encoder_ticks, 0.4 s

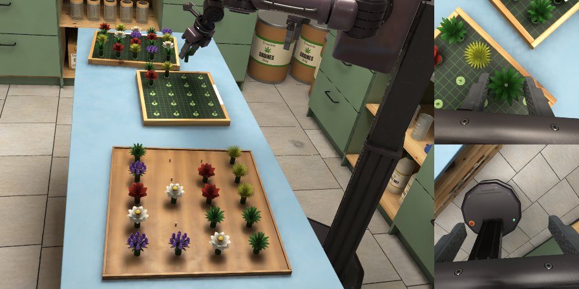R joints 148 27 -146 143 -40 16 -172, 308 -156 205, 0 0 -100, 0 -100 0, 110. L joints 89 16 -106 75 -57 -15 134, 629 26 119, 41 -10 -91, -24 -97 -1, 45. Torso joints 848. Base. Camera -7 1368 780, 27 -77 -57, -90 -42 14
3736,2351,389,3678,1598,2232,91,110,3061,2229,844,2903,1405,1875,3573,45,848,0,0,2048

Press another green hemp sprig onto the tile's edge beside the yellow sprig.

3736,2351,389,3678,1598,2232,92,110,3009,2210,827,2851,1457,1860,3538,32,848,0,0,2048
